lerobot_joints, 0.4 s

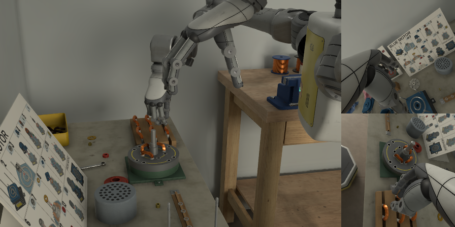R joints 82 64 -87 126 86 -57 4, 530 -166 99, -9 -33 -94, 25 91 -34, 16, tips 16 35 135, 26 66 135, 7 67 136, -11 43 71. L joints 108 112 -68 136 -84 93 -111, 368 350 375, 0 0 -100, -92 -39 0, 104, tips 9 10 133, 25 -112 135, 6 -113 135, -11 -113 131. Torso joints 694. Base. Camera 321 1020 566, 15 -92 -35, -99 -16 0
{"right_j1.pos": 81.9, "right_j2.pos": 64.4, "right_j3.pos": -87.0, "right_j4.pos": 125.7, "right_j5.pos": 85.9, "right_j6.pos": -56.7, "right_j7.pos": 3.7, "right_grip.pos": 15, "right_thumb_x.pos": 15.9, "right_thumb_y.pos": 34.6, "right_thumb_z.pos": 134.6, "right_index_x.pos": 25.8, "right_index_y.pos": 66.5, "right_index_z.pos": 135.5, "right_middle_x.pos": 6.8, "right_middle_y.pos": 66.7, "right_middle_z.pos": 135.7, "right_ring_x.pos": -10.8, "right_ring_y.pos": 43.0, "right_ring_z.pos": 71.5, "left_j1.pos": 108.4, "left_j2.pos": 112.5, "left_j3.pos": -68.4, "left_j4.pos": 135.5, "left_j5.pos": -84.0, "left_j6.pos": 92.9, "left_j7.pos": -110.9, "left_grip.pos": 100, "left_thumb_x.pos": 8.8, "left_thumb_y.pos": 9.9, "left_thumb_z.pos": 133.1, "left_index_x.pos": 24.9, "left_index_y.pos": -112.5, "left_index_z.pos": 134.8, "left_middle_x.pos": 6.5, "left_middle_y.pos": -112.6, "left_middle_z.pos": 135.3, "left_ring_x.pos": -11.4, "left_ring_y.pos": -113.3, "left_ring_z.pos": 131.3, "t1.pos": 694.1, "forward.pos": 0.0, "left.pos": 0.0, "turn_left.pos": 0.0}

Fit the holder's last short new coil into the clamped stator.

{"right_j1.pos": 79.4, "right_j2.pos": 66.9, "right_j3.pos": -87.3, "right_j4.pos": 127.5, "right_j5.pos": 77.6, "right_j6.pos": -57.0, "right_j7.pos": 23.6, "right_grip.pos": 15, "right_thumb_x.pos": 15.6, "right_thumb_y.pos": 34.7, "right_thumb_z.pos": 134.6, "right_index_x.pos": 25.8, "right_index_y.pos": 66.4, "right_index_z.pos": 135.5, "right_middle_x.pos": 6.8, "right_middle_y.pos": 66.7, "right_middle_z.pos": 135.7, "right_ring_x.pos": -10.8, "right_ring_y.pos": 43.0, "right_ring_z.pos": 71.6, "left_j1.pos": 108.4, "left_j2.pos": 112.4, "left_j3.pos": -68.4, "left_j4.pos": 135.5, "left_j5.pos": -84.0, "left_j6.pos": 93.0, "left_j7.pos": -110.9, "left_grip.pos": 100, "left_thumb_x.pos": 8.8, "left_thumb_y.pos": 9.9, "left_thumb_z.pos": 133.1, "left_index_x.pos": 24.9, "left_index_y.pos": -112.5, "left_index_z.pos": 134.8, "left_middle_x.pos": 6.5, "left_middle_y.pos": -112.6, "left_middle_z.pos": 135.3, "left_ring_x.pos": -11.4, "left_ring_y.pos": -113.3, "left_ring_z.pos": 131.3, "t1.pos": 694.1, "forward.pos": 0.0, "left.pos": -0.1, "turn_left.pos": 0.0}
